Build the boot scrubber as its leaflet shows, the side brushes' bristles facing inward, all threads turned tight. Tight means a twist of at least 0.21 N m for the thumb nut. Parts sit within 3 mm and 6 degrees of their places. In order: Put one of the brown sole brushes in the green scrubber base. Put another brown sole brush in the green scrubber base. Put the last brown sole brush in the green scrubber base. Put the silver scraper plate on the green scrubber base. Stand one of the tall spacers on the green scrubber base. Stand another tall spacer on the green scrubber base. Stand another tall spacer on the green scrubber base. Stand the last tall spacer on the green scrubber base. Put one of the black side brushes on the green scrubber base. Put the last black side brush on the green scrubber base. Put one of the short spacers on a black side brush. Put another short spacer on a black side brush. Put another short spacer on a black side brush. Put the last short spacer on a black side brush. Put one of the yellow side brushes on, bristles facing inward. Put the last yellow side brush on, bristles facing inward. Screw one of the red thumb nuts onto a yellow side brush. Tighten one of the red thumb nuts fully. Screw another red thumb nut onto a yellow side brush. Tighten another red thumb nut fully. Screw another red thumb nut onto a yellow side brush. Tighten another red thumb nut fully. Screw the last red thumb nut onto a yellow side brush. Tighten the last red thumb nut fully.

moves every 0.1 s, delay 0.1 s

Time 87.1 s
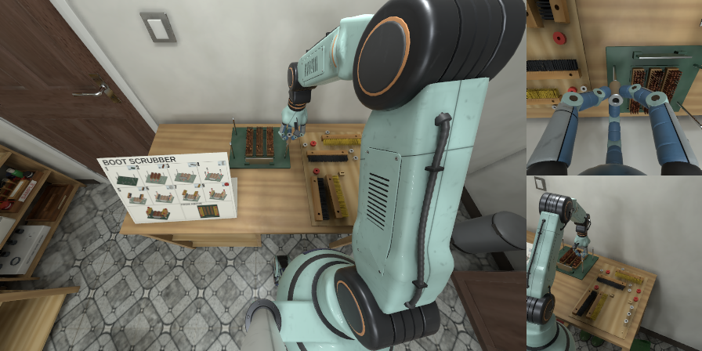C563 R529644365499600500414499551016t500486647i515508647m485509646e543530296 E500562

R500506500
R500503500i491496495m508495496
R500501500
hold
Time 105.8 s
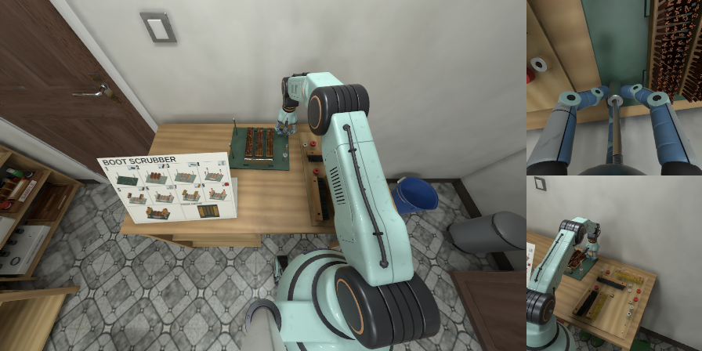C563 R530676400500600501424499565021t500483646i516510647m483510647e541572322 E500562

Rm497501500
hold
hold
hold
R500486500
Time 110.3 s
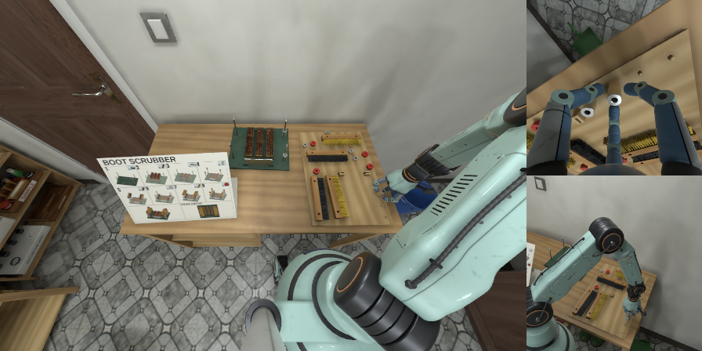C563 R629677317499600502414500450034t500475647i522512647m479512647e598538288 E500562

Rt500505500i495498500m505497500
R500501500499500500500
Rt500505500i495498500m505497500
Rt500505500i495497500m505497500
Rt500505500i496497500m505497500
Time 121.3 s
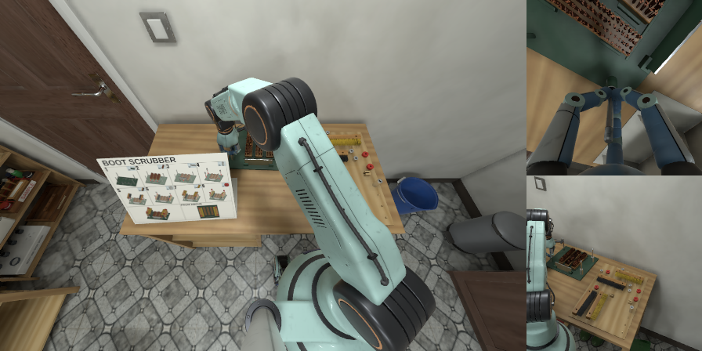C563 R467670363501600500500500400000t500488646i504495642m502503641e508559304 E500562

R497499486i472492475m519485479
R496499489
R497500491m519484479
R497500490
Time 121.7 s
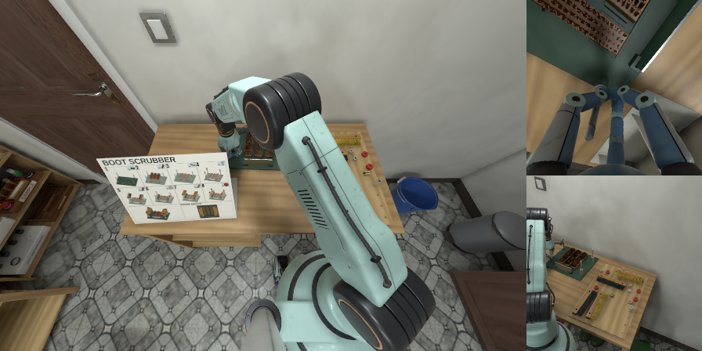C563 R467670360501600499499499400000t500489646i505495642m504504640e508556303 E500562

R497500489i471491476
R497500490
R498500491t500526483i473493479m515483482
R498500492t500520488i479497487m509487489
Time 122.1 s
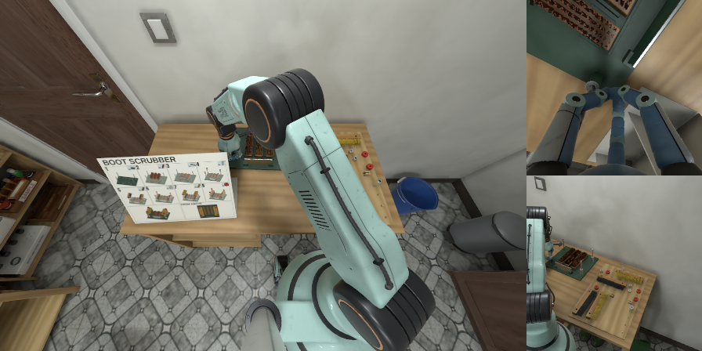C563 R468670357501600499499499400001t500489646i505495642m504505640e509554302 E500562

R498500494t500514492i487501493m502491495
Rt500507496i494506498m495495500
Rt500501499i501509503m489499504
Ri501509502m490498503
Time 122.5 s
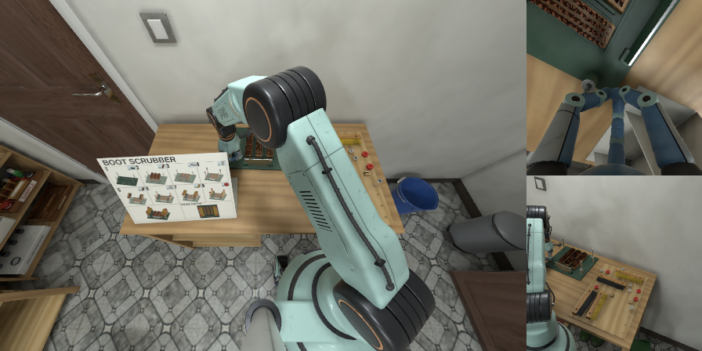C563 R468670355500600499499499400001t500489646i506497642m499507642e509553301 E500562

hold
Rt500507497i495500497m505496496
Rt500517490i482490486m519489486
R498500500t500517490i481490486m519489486
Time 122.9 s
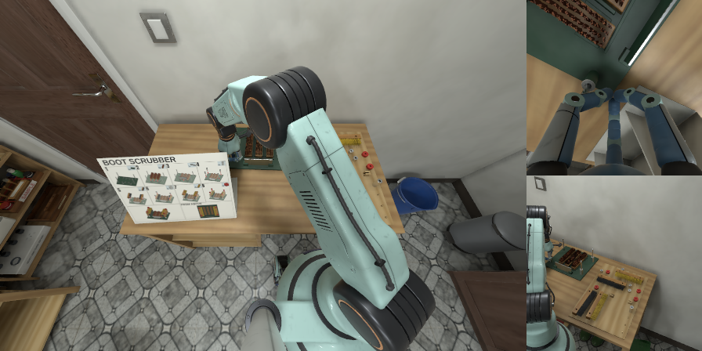C563 R468670355500600499499499400000t500491645i505504643m493504643e509553301 E500562

R498500504t500504497i494497495m507497495
R497500509t500488502i511507502m490506502
R497500511t500481503i519511504m482511504
R498500510t500481503i517511504
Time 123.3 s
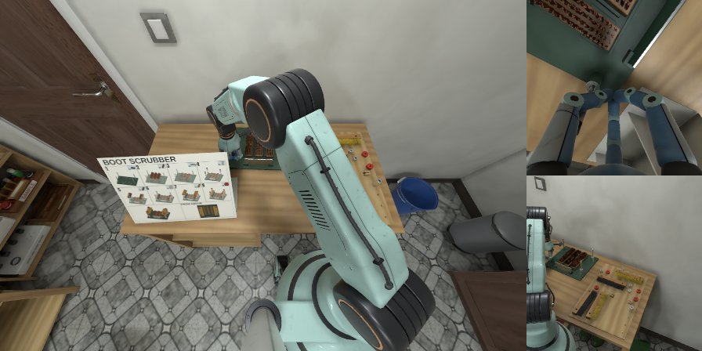C563 R468670358501600499499499400007t500487644i509506643m490505643e509554303 E500562

Rt500486502i510506503
Rt500492501m497502501
R499501500
Rt500500501i500499500m501500500
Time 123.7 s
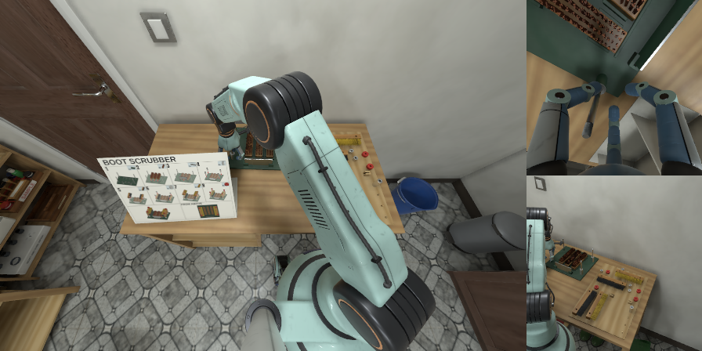C563 R467670360501600500500500400040t500469647i523514647m476513647e509556303 E500562

R500500500t500503500
Rt500504500i499499500
R499500502500497500500t500503499i501500500
R498500506500491501500t500504499i501500500
R497499509500485501500i500499500
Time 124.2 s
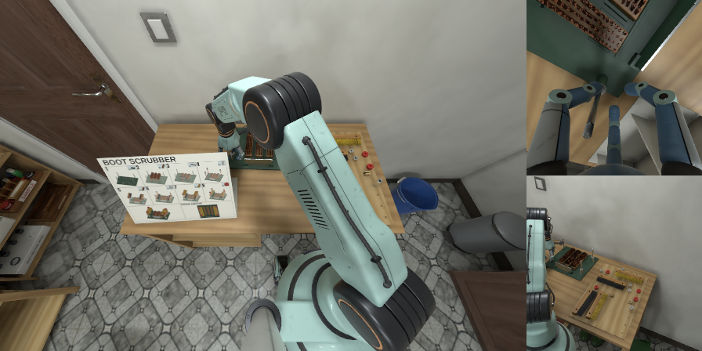C563 R467670360501600500502499400038t500471648i522513647m477513647e509556303 E500562

R497499510500482502500t500503499i499500500
R497501510500483502500
R498505508500488501500t500500499
R498509505500493501500t500499500
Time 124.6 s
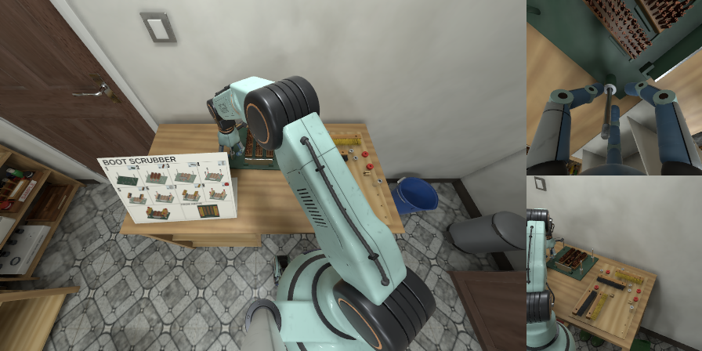C563 R466670364499600499526500403036t500475646i522513647m477513647e509559305 E500562

R499513502
R500512500500499500500
hold
hold
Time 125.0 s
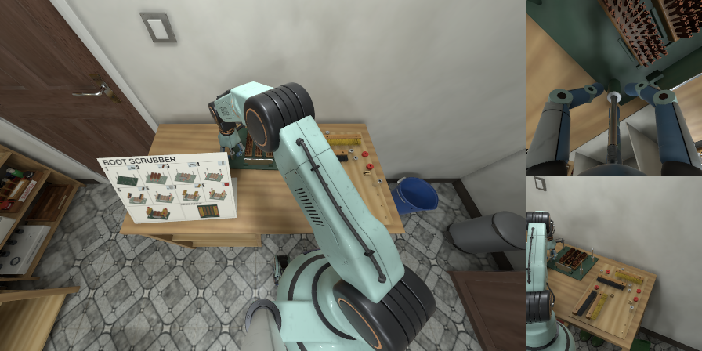C563 R465674366498600499532500405036t500474646i522513647m477513647e508563307 E500562

R500500500t500503500i497498500m503498500
Rt500504500i496497500m504498500
Rt500504500i496497500m504498500
Rt500504500i496497500m504498500
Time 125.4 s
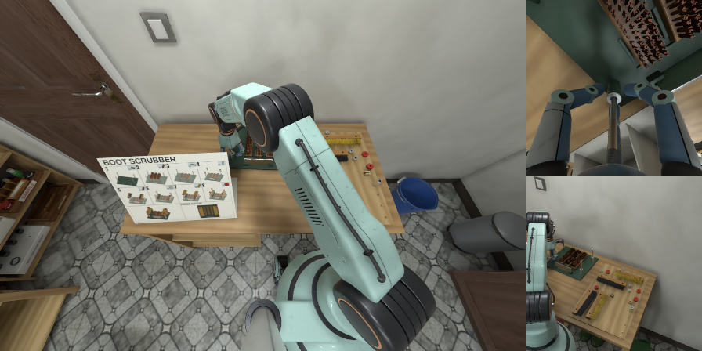C563 R465675366498600499532500405031t500476646i520512647m479512647e508563307 E500562

Rt500504500i495497500m504498500
Rt500504500i495497500m504497500
Rt500504500i495497500m504497500
Rt500504500i495497500m504497500
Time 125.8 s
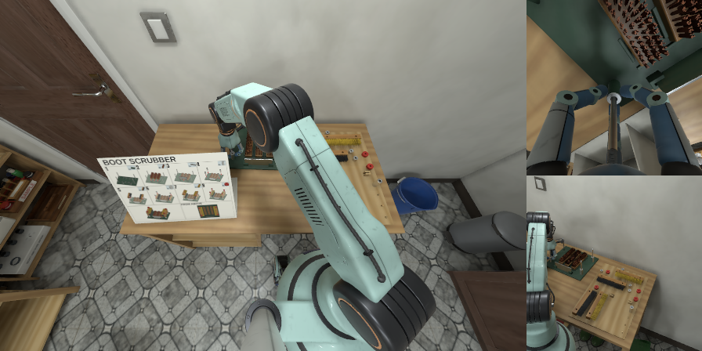C563 R465675366498600499532500405021t500481646i515509647m484509647e508563307 E500562

Rt500502499i495497498m504498498
Rt500513493i482490488m518490489
Rt500523486i470483476m529484478
Rt500528482i466481470m534481472
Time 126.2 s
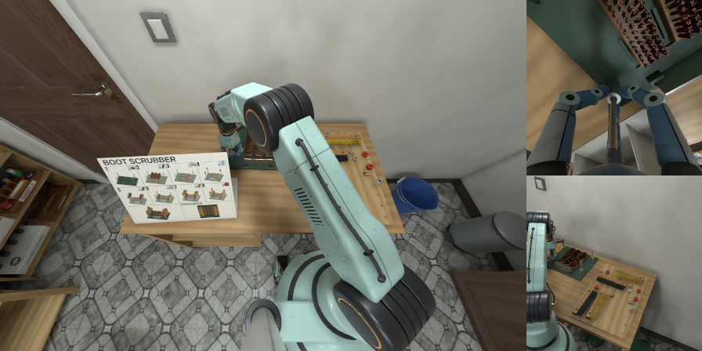C563 R465675366498600499532500405016t500483646i513507647m486508646e508563307 E500562

Rt500523487i471483477m529484478
R501500498t500518490i475486482m525487483
R502500495
R502500493t500520489i474485480m526487482
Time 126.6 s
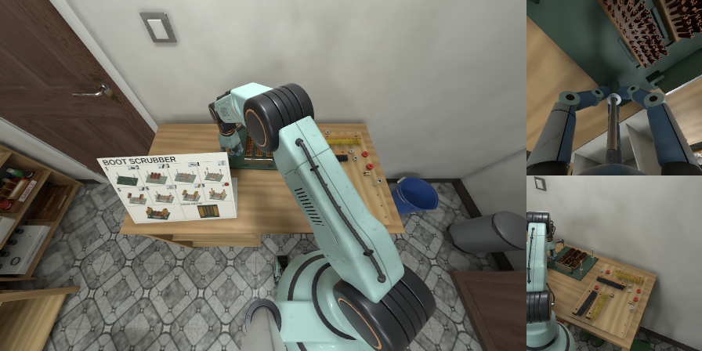C563 R466675365498600499532500405015t500484645i512507646m486507646e508563307 E500562

R503500491t500524486i471484478m529487479
R504500490t500528484i469483475m532486476
R505500488t500530482i468484474m533488475
R506500486i468484473m533487474
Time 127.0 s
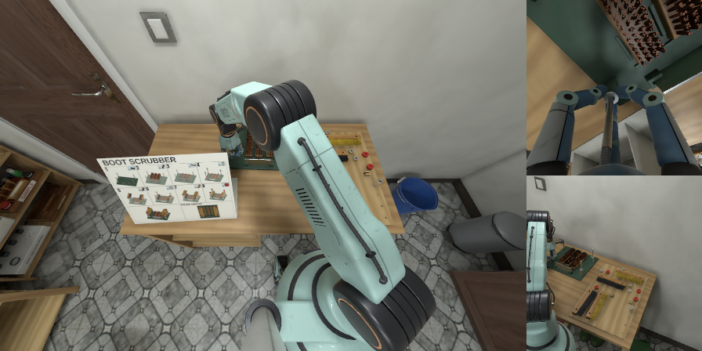C563 R466675363498600500532501405015t500480647i512504645m486502645e509561305 E500562

R507500485
R507500485
R507500486
R506500488
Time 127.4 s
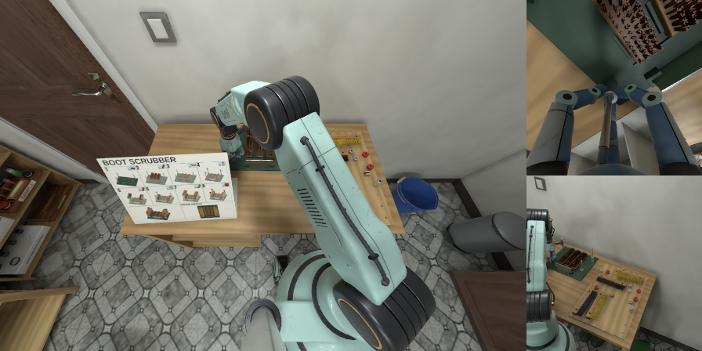C563 R467675361497600501532501405015t500479647i512503645m486500645e509558304 E500562

R505500490
hold
hold
hold
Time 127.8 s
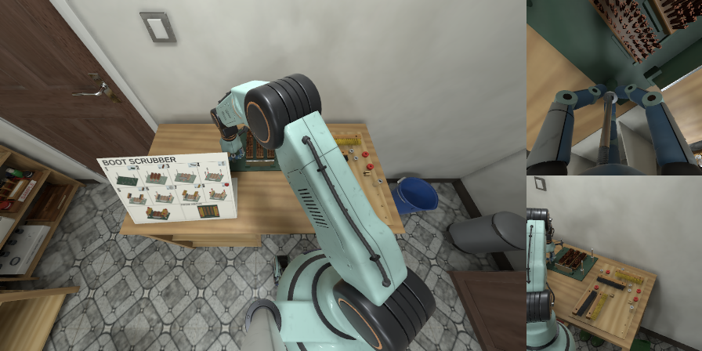C563 R468675360498600500532501405015t500479647i511503645m486500645e510557304 E500562

R503500492
R503500490
R504500489
R504500489
hold
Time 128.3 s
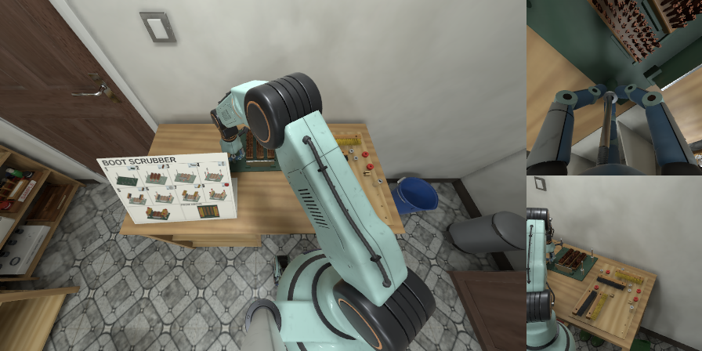C563 R468675358498600500532501405015t500479647i512503645m486500644e510557303 E500562

hold
hold
R502500496t500525487i474488481m525490482
R500500500t500509497i490496495m510497495
R499500503t500499500i501500500m499500500
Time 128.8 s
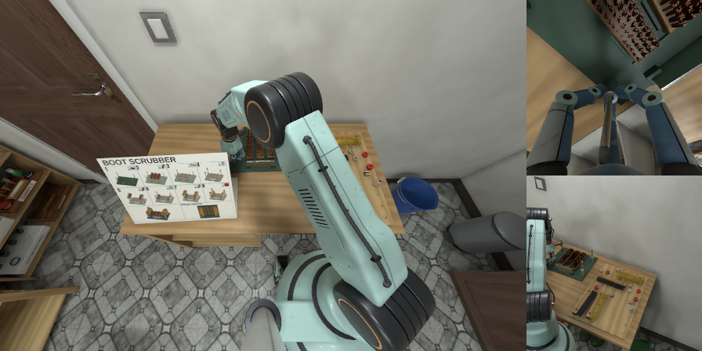C563 R468675358498600500532501405015t500479647i512503645m486500645e510557304 E500562

R498500505t500496500i503500500m498501500
Rt500494500i504501500m497502500
Ri508506500m494508501
Rt500500499i508507500m493509501
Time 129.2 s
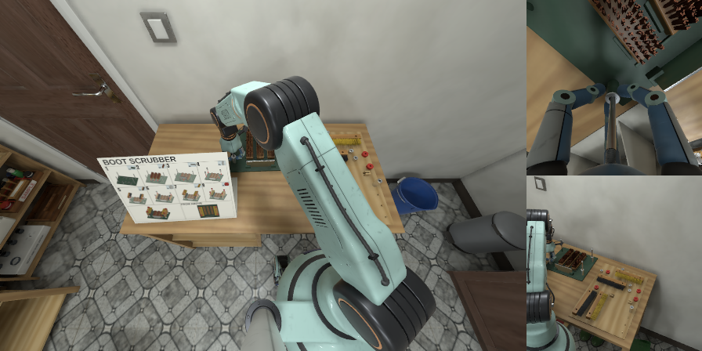C563 R468675360498600499532499405023t500475647i515506646m483502645e509559305 E500562

Rt500502500i505506500m497508501
Rt500502500
Ri500501500
R500498500
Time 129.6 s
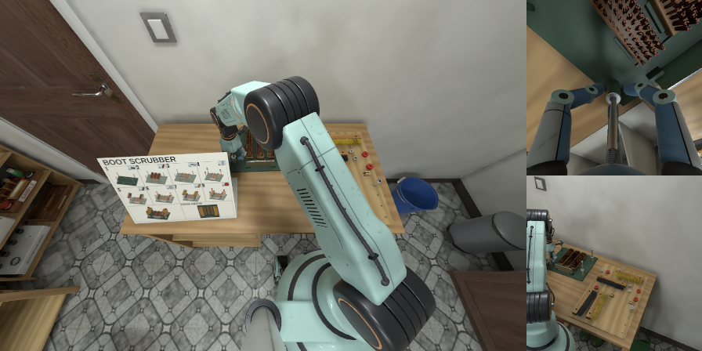C563 R467675360498600499532500405034t500475647i522512646m478511646e509559305 E500562

R500487500
R500473500
R500460500
R500451500
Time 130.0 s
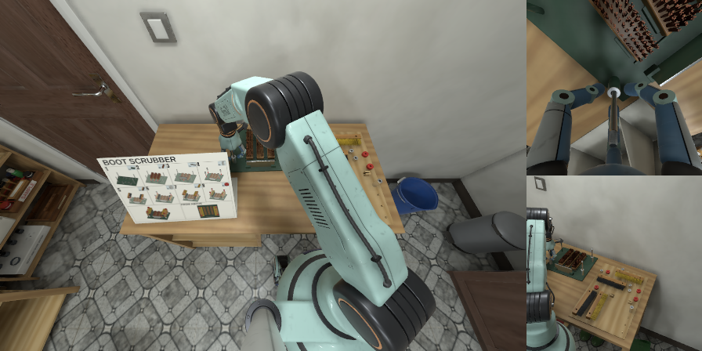C563 R467669360498600499532500405033t500475647i522512646m478512646e510555303 E500562

R500448499
R502448499m500501500
R509455498500504500500
R516463497499508500500
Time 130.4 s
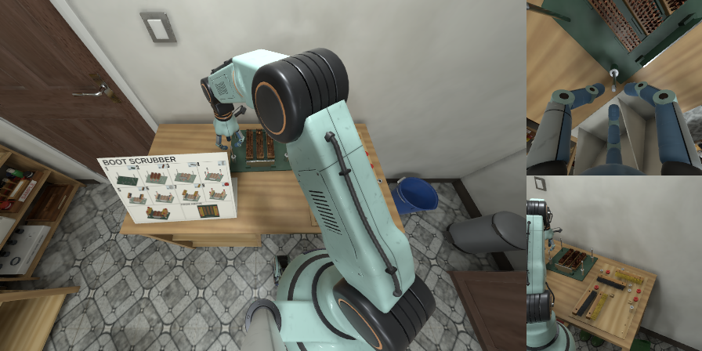C563 R468647360498600499532500405033t500475647i522512646m478512646e514544298 E500562

R518479497499509500500
R517492498500508500500
R521500496500510499500
R527502495499513499500
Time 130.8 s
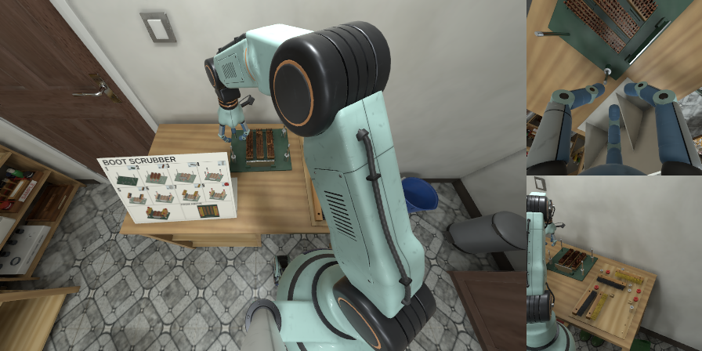C563 R475636359497600500520500402034t500475647i522512646m478512646e520536293 E500562

R537504493499517500500
R547506491500522500500
R551508490500524500500
R550509490500524500500
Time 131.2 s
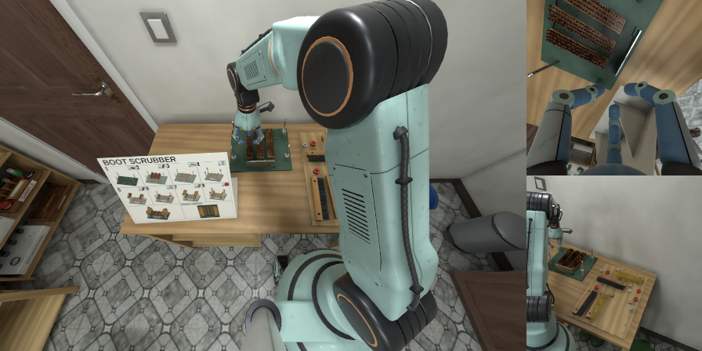C563 R491638356498600500494500400034t500475647i522512646m478512646e528530290 E500562

R551510491500524499500
R551510491499524499500
R551510491499524500500
R551509490500524500500
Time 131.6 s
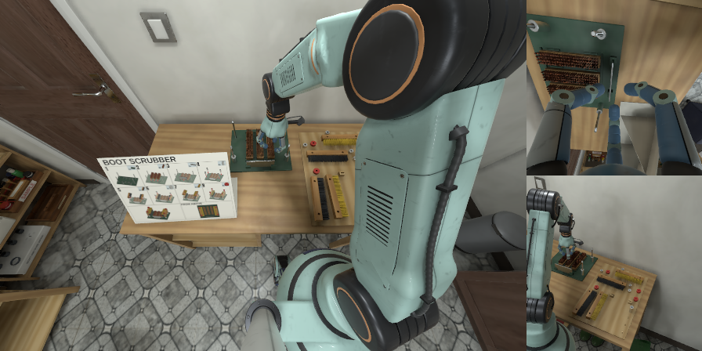C563 R513642352498600500458499409034t500475647i522512646m478512646e538524287 E500562

R550509490500524499500
R550510490500523499500
R551510491500524499500
R550509491500524499500
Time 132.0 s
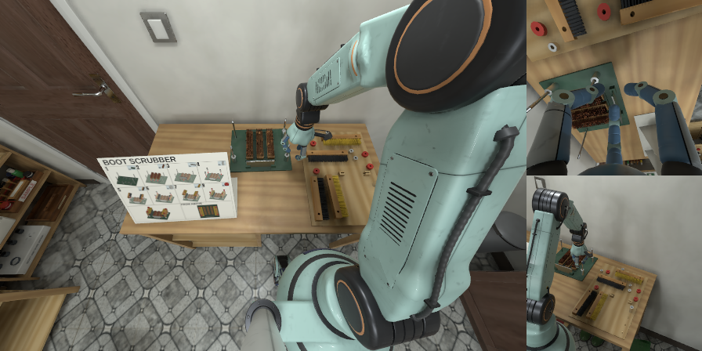C563 R536646347498600501428499431034t500475647i522512646m478513646e547522285 E500562

R551510490500524499500
R551510490499524500500
R551510490499524500500
R550510491500524499500
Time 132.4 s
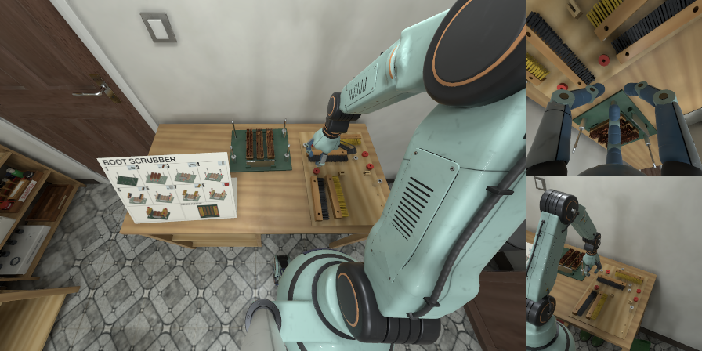C563 R559651343498600502407499462034t500475647i522512646m478513646e556521285 E500562

R551509491500524499500
R552509490500524499500
R552510490500524499500
R551510490500524499500
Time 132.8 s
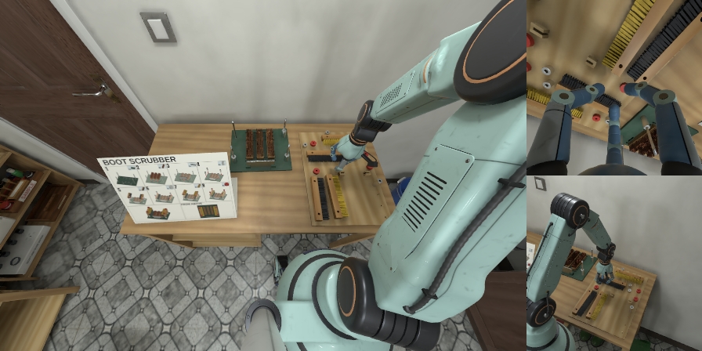C563 R581655338499600502400499498034t500475647i522512646m478513646e566523286 E500562

R551510491500524499500
R551510491500524499500
R550509491500524499500
R550509491500524499500
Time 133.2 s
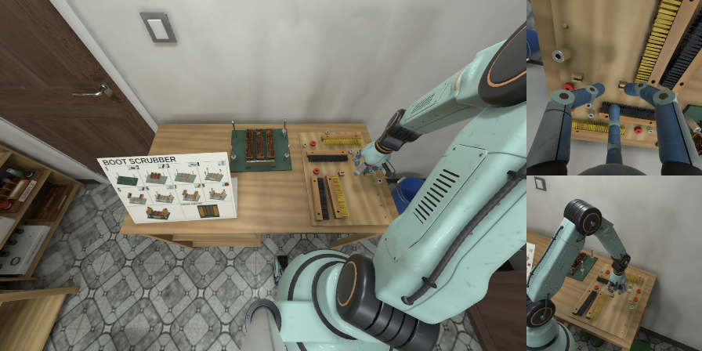C563 R604659334500600502406499534034t500475647i522512646m478513646e578527287 E500562

R550509490500524499500
R546510491500522500500
R531513494500514500500
R515516497500507499500
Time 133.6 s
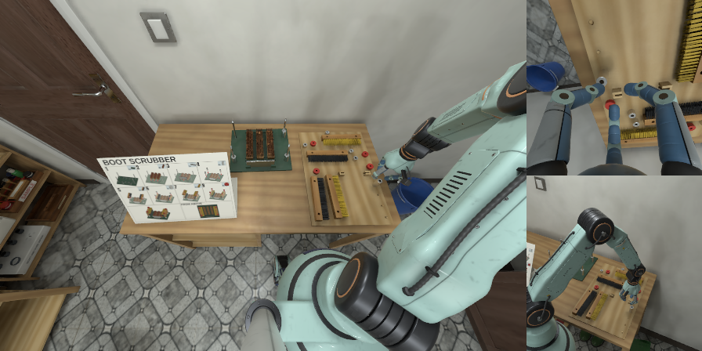C563 R625663330500600502424499565034t500475647i522512646m478513646e590532288 E500562

R505510499
R501503500
hold
hold
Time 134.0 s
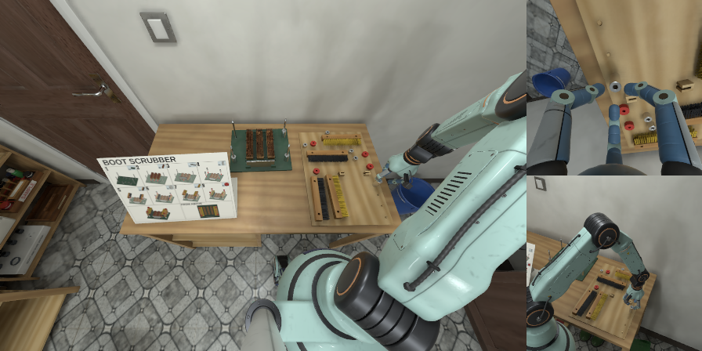C563 R629668329501600502428499570034t500475647i522512646m478513646e593535289 E500562

R499507500
R499514500
R500515500
R500514500
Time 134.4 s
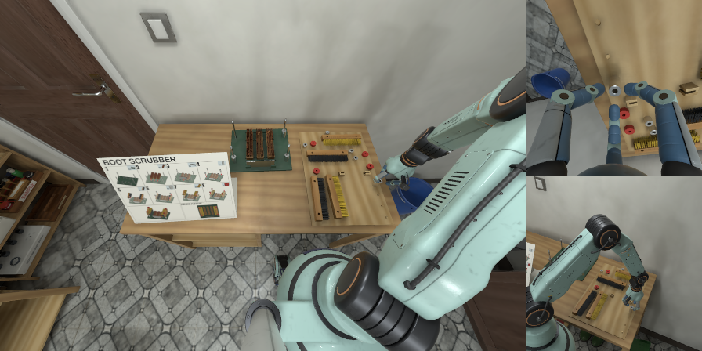C563 R629672329501600502428499570034t500475647i522512646m478513646e594537290 E500562

R500513499500501500500
R500511500
R500506500
R500502500
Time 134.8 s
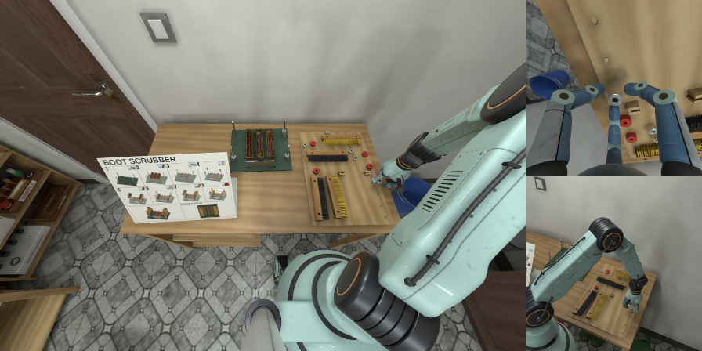C563 R629677329501600502429499570034t500475647i522512646m478513646e596541293 E500562

hold
Rt500505500i497498501m504498500
hold
Rt500505500i496498500m504498500
Rt500505500i495497500m504497500
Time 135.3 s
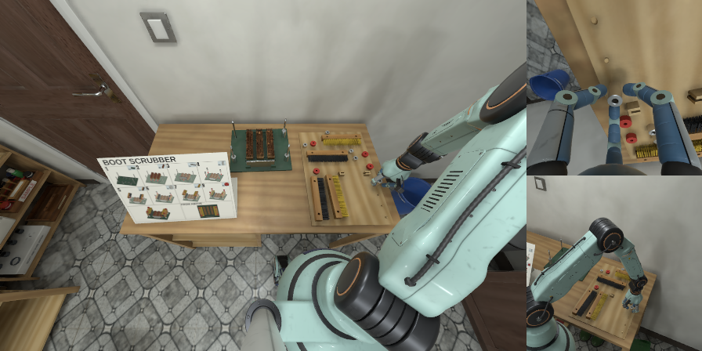C563 R629677329501600502429499570027t500480647i520511647m481511647e596541293 E500562

Rt500505500i495497500m504497500
Rt500505500i495497500m504497500
Ri495497500m502499500
Rt500503498i496498498m504498498
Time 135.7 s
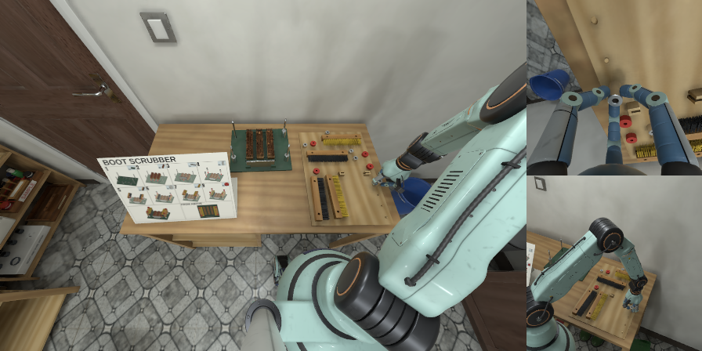C563 R629677329501600502429499570018t500484647i515509647m484509647e596541293 E500562

Rt500506497i492496496m508496496
Rt500505497i494497496m507496496
hold
hold
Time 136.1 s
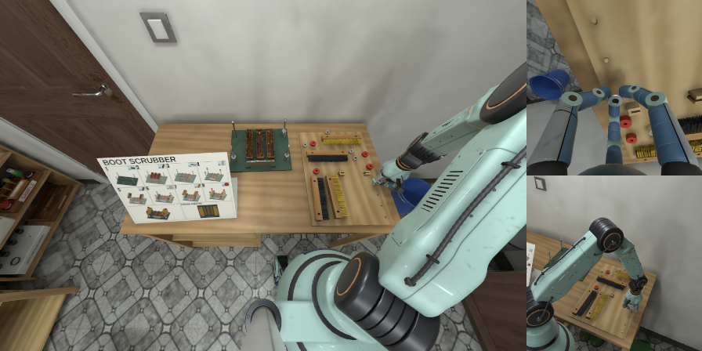C563 R629677329501600502429499570017t500485647i515508647m485509647e596541293 E500562

hold
R500488500
R500476500
R500474500
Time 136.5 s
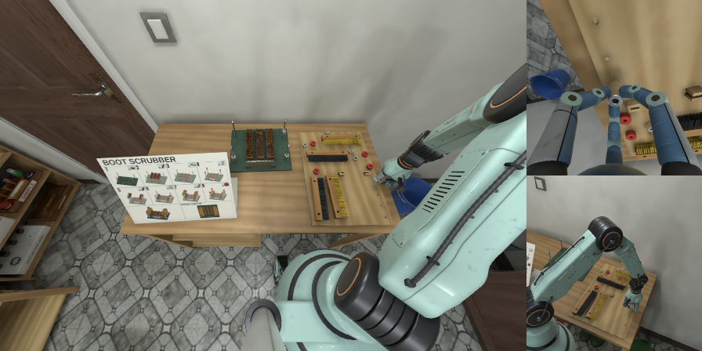C563 R629673329501600502429499570017t500485646i515508647m485508646e595540292 E500562

R500478500
R500487500
hold
hold
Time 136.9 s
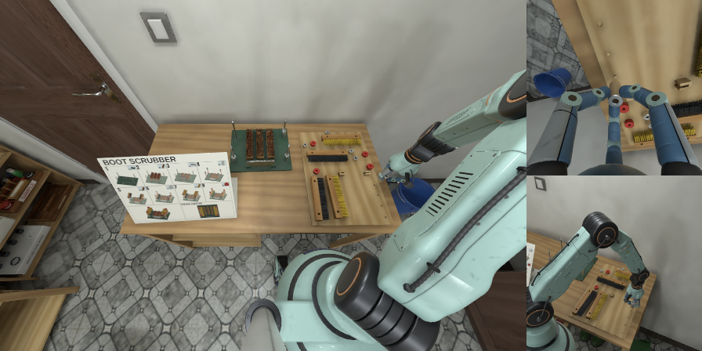C563 R629666329501600502429499570017t500485646i515508647m485508646e592534288 E500562

hold
B496500500
B483500500
B468500500
B459500500
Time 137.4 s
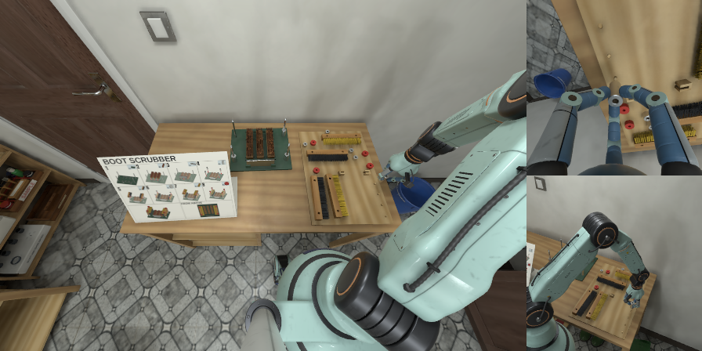C563 R629666328501600501429500570017t500485646i515508647m485508646e592534286 E500562

B460500500
B471500500
B488500500
B499502500
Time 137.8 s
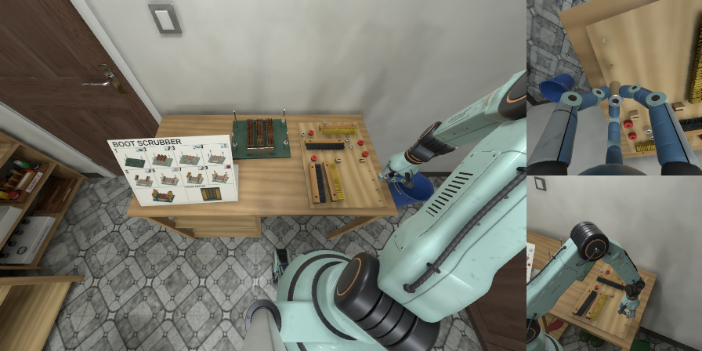C562 R629665330501600502429499570017t500485646i515508647m485508646e592534290 E500562

B503506500
B502510500
B500514499
B499517499
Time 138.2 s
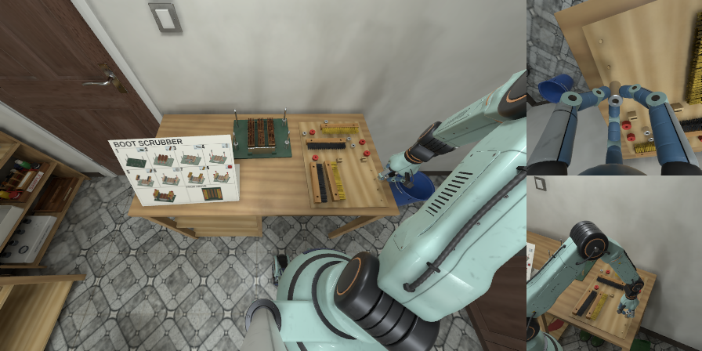C563 R629666329501600502429499570017t500485646i515508647m485508646e592534288 E500562

B499521500
B500524500
B500527500
B500530500
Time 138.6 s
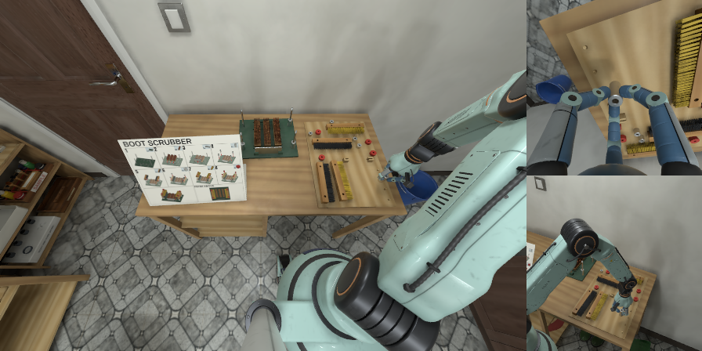C563 R629666329501600502429499570017t500485646i515508647m485508646e592534288 E500562

B500533500
B500535500
B500536500
B500536499
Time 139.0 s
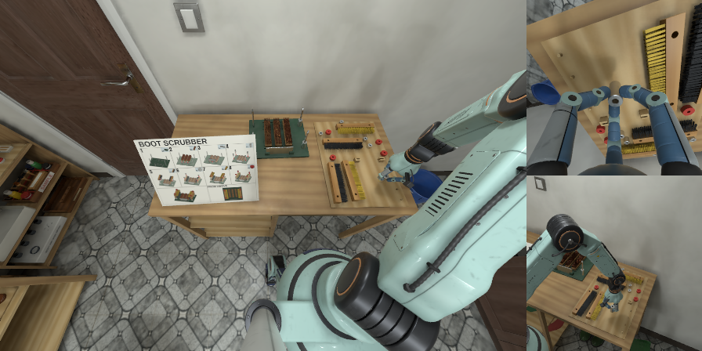C563 R629666329501600502429499570017t500485646i515508647m485508646e592534288 E500562

B500537499
B500538500
B500538500
B500538500
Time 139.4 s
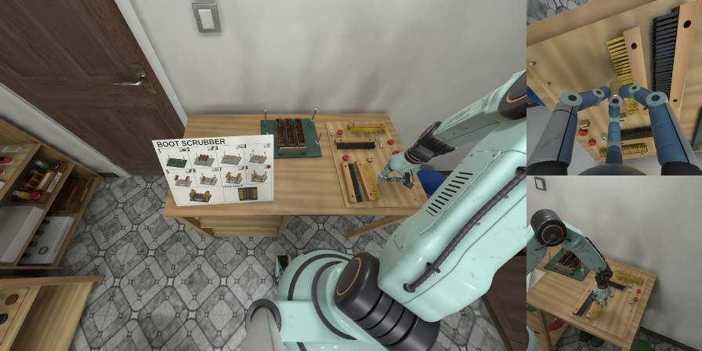C563 R629666329501600502429499570017t500485646i515508647m485508646e592534288 E500562

B500536499
B500534499
B500533500
B500531500
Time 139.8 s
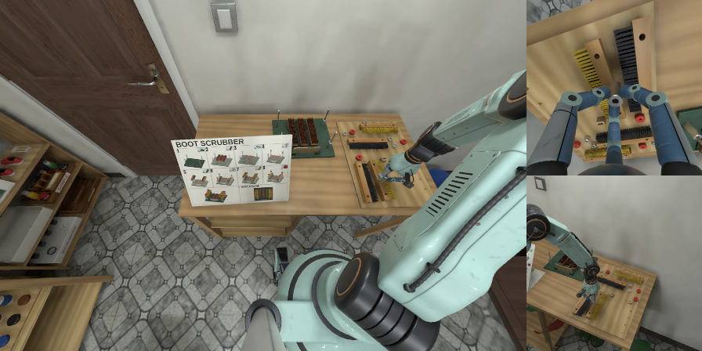C563 R629666329501600502429499570017t500485646i515508647m485508646e592534288 E500562

B500528500
B500525500
B500522500
B500518500
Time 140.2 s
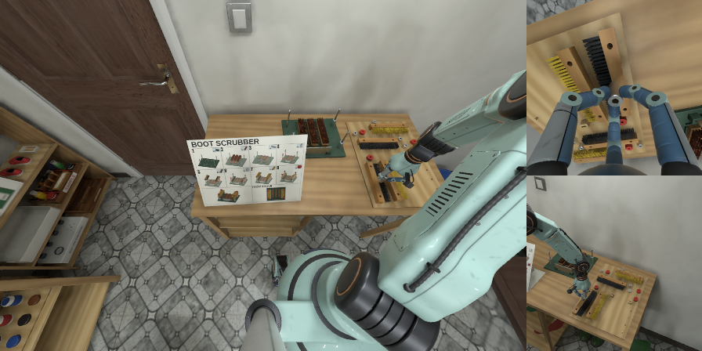C563 R629666329501600502429500570017t500485646i515508647m485508646e593534288 E500562

B500515500
B500511500
B500507500
B500503500
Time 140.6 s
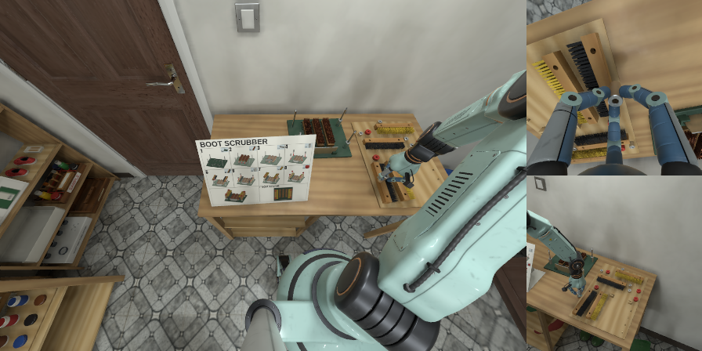C563 R629666329501600502429500570017t500485646i515508647m485508646e593534288 E500562

hold
hold
hold
hold
